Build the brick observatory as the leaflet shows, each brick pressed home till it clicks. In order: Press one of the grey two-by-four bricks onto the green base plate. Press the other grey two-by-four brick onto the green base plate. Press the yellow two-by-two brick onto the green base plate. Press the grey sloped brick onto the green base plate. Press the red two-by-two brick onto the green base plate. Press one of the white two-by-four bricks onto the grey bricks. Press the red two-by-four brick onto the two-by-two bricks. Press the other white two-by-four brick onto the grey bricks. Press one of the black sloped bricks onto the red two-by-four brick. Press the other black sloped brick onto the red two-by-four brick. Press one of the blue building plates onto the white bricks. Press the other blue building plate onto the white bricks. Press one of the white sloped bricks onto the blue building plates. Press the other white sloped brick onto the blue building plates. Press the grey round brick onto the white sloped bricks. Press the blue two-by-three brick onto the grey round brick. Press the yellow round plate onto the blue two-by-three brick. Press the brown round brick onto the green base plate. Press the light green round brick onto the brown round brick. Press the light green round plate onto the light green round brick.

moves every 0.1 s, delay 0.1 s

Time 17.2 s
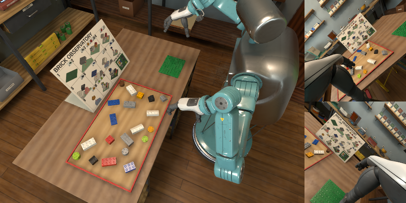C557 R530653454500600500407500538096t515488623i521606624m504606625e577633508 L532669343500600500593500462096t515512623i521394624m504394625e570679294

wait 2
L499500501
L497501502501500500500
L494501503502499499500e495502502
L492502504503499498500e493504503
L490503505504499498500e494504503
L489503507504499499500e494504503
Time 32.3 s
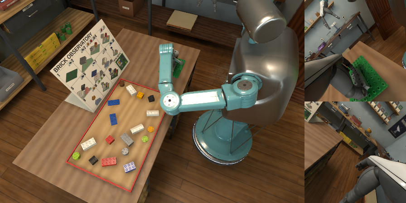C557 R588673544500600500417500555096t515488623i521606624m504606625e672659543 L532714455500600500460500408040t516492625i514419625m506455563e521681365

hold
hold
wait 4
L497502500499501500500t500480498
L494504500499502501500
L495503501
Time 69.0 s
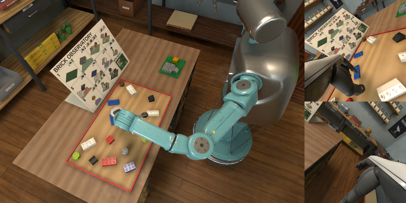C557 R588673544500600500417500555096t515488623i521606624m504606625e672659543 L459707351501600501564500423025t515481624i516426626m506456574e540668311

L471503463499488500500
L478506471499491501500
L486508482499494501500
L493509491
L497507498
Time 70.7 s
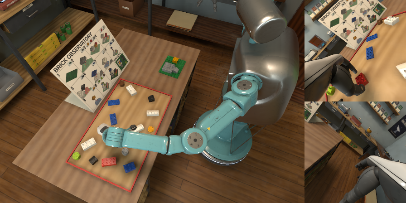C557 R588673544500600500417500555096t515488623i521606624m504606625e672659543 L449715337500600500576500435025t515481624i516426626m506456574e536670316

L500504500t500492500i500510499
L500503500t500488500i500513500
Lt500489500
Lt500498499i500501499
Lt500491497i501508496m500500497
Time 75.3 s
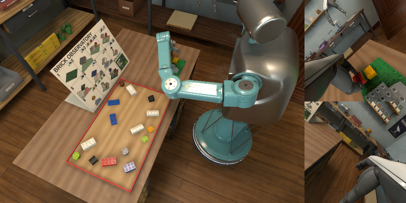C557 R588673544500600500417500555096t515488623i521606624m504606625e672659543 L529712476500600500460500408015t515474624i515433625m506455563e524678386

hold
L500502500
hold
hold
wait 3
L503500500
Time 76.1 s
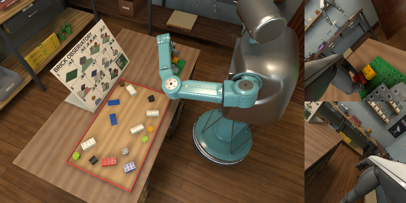C557 R588673544500600500417500555096t515488623i521606624m504606625e672659543 L529715476500600500460500408015t515474624i515433625m506455563e524679386

L505501499499501500500
L504502499
L502501500
L501502501
L501502501
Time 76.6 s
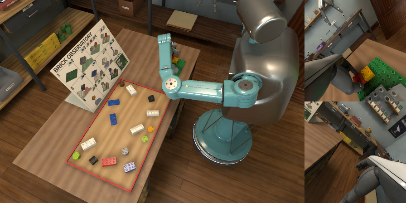C557 R588673544500600500417500555096t515488623i521606624m504606625e672659543 L531715476500600500459500409015t515474624i515433625m506455563e524679386

L501503502
L501504502
L500505501
L500505500
L499505500
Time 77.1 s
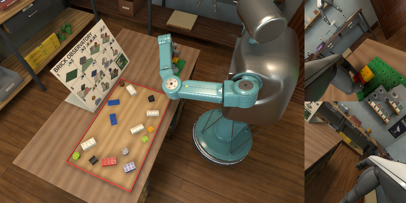C557 R588673544500600500417500555096t515488623i521606624m504606625e672659543 L531716477500600500459500409015t515474624i515433625m506455563e525680386

hold
hold
L500506500t501480494i504520494
L500508500t501476492i504523492
L500510500
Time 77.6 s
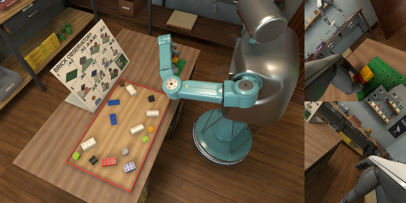C557 R588673544500600500417500555096t515488623i521606624m504606625e672659543 L531717477500600500459500409015t515474624i516434625m506455563e525680386

L500509500t501475492i503523492
hold
L499508500
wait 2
L500504499t501487497i502512497
L500500499t499500500i500501500
L500499500499501500500t500501500i500499500
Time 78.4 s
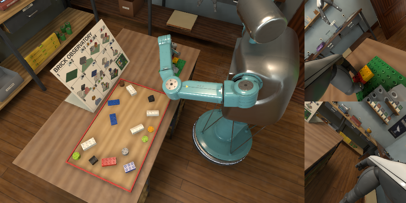C557 R588673544500600500417500555096t515488623i521606624m504606625e672659543 L531717477500600500459500409015t514474624i515433625m506455563e525680386

Lt500502500i500499500
L499499500t500502500i500499500
L499497500t500502500i500498500
L500491500t500502500i500498500
L499484498500498500500
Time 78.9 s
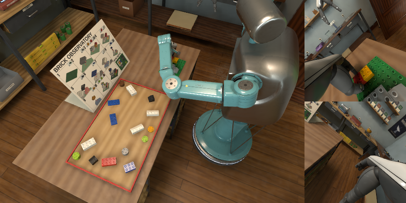C557 R588673544500600500417500555096t515488623i521606624m504606625e672659543 L531716477500600499458499409020t514478624i515431625m506455563e524679387

L491479490500495500500i500498500m500501505
L482479480500491500500t500503500i500497500m500501506
L472485469500486500500t501508500i500491500m500500506
L465492462500483500500t501513500i500486500m500500506e491495458
L461497458500481499500t500516500i500483500m500500505e494496455
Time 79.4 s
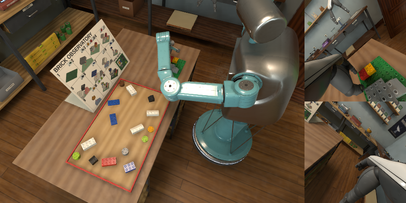C557 R588673544500600500417500555096t515488623i521606624m504606625e672659543 L522707467500600499473499404028t515483624i515424625m506456569e520675374

L461499458500481499500t500512500m500501504
L461500458500481500500
L461501458500481500500m500500501
L461500457500481500500
L461500457499481500500
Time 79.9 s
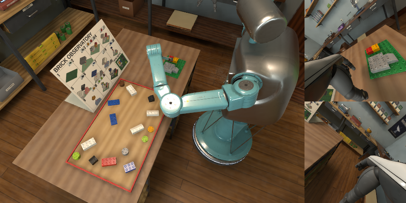C557 R588673544500600500417500555096t515488623i521606624m504606625e672659543 L501706445501600500508500400049t515497624i515409625m506457574e521675353

L461500458499480500500
L461501458500480500500e506494472
L461500458500481500500
L462500459500482500500
L467504465499484500500
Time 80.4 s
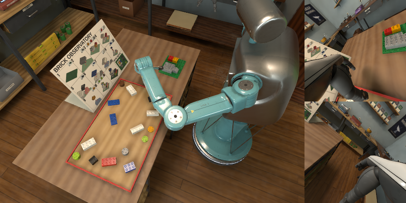C557 R588673544500600500417500555096t515488623i521606624m504606625e672659543 L481706423501600500542500409050t515497624i515409625m506456574e524673339

L474506472499487501500
L484508482500492501500
L492509491500496501500
L497507497
hold
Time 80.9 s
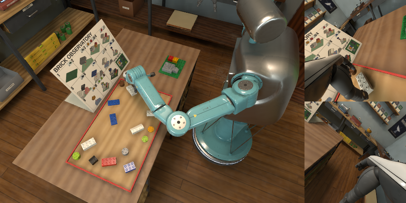C557 R588673544500600500417500555096t515488623i521606624m504606625e672659543 L471710413500600500556500417050t515497624i515409625m506456574e525674335

hold
hold
L501502499
L501505498500499500500
L501510498
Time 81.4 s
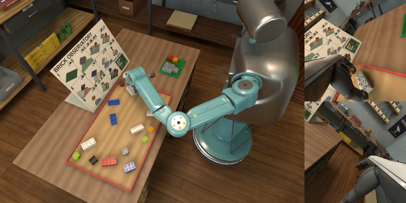C557 R588673544500600500417500555096t515488623i521606624m504606625e672659543 L471711412500600500557500418050t515497624i515409625m506456574e525674335

L501514499
L500513499
L500509500t500496500i500505500
L500504500t500490500i500510500
L500502500t500487500i500513500
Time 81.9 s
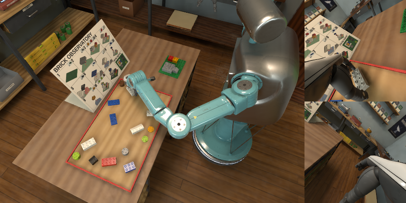C557 R588673544500600500417500555096t515488623i521606624m504606625e672659543 L471716412500600500557500418044t515494624i515414625m506456574e526676334

L500501500t500497500i500503500
Lt500492500i501509500m500500498
Lt501485499i502516499m500500497
Lt501481498i502519498m500500497
Lt502479498i502520498m500500497
Lm500500497
Lt501480498m500500497
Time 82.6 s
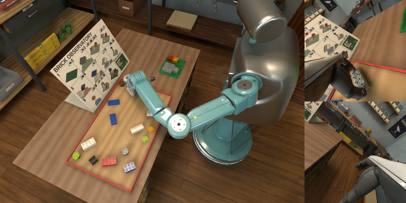C557 R588673544500600500417500555096t515488623i521606624m504606625e672659543 L471716412500600500557500418038t515490624i515417625m506456570e526676334

Lm500500497
hold
L500499500m500500497
L500495500
L501487501501500500500t502480498m500500497
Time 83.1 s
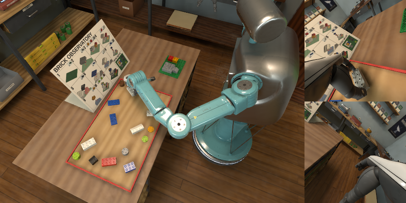C557 R588673544500600500417500555096t515488623i521606624m504606625e672659543 L471716412500600500557500418038t515490624i515418625m506456565e526676334

L503478502
L511476509500497500500e497488500
L524481521500493500500m500499499
L535488531500490500500
L539494534500489499500
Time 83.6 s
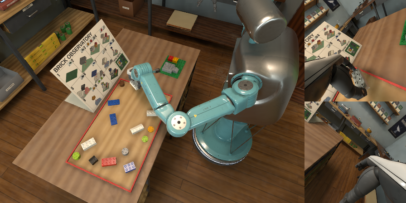C557 R588673544500600500417500555096t515488623i521606624m504606625e672659543 L480706420500600500564500423039t515490624i515418625m506455563e525672336

L540498535500489499500
L539499535500489500500
L540500535500489500500
L540500535500489500500e492501535
L540500535500490499500e493500540
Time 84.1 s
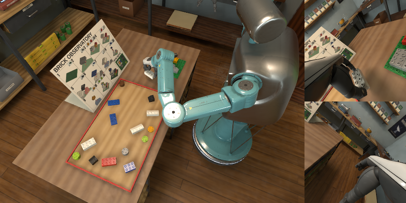C557 R588673544500600500417500555096t515488623i521606624m504606625e672659543 L501706438500600500578500438039t515490624i515418625m506455563e521674350

L539500534500490499500e495501545
L539501534500489500500e498502549
L539500535500489500500e501501552
L537501532500490500500
L532504528500491500500
